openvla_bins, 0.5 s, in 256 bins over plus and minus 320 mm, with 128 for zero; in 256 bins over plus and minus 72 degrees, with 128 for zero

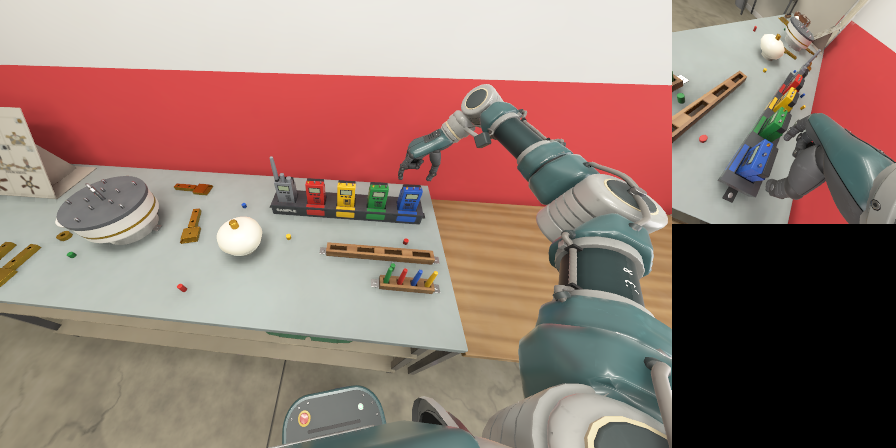R 234 -140 663, 1 64 77, -100 -6 7, 44, tips 14 6 124, 15 87 125, 7 43 72, -10 41 62, -22 39 56. Base. Head -9 50. Camera 1378, 0 -64 -77

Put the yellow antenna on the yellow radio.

128 135 117 128 119 118 68 128 134 128 128 122 128 128 128 128 128 128 129 128 128 129 128 128 128 128 128
